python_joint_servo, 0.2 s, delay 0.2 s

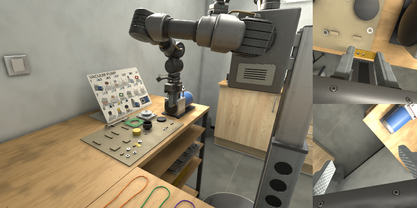R joints 170 37 -125 119 -83 60 -172, 338 -302 532, 0 0 -100, 53 85 1, 110. L joints 99 10 -114 116 -66 -2 12, 420 87 120, 0 -1 -100, -4 -100 1, 35. Torso joints 820. Base. Camera -9 886 444, 53 -78 -34, -83 -56 0
right.servo_j([2.961, 0.649, -2.188, 2.083, -1.454, 1.053, -3.010])
right.gripper.move(0.110)
left.servo_j([1.726, 0.181, -1.992, 2.030, -1.147, -0.033, 0.203])
left.gripper.move(0.035)
torso.move(0.820)
base.move(0.000, 0.000, 0.000)

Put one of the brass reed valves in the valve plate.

right.servo_j([2.960, 0.652, -2.190, 2.084, -1.455, 1.050, -3.013])
left.servo_j([1.900, 0.039, -1.867, 1.822, -1.215, 0.252, 0.171])
left.gripper.move(0.030)
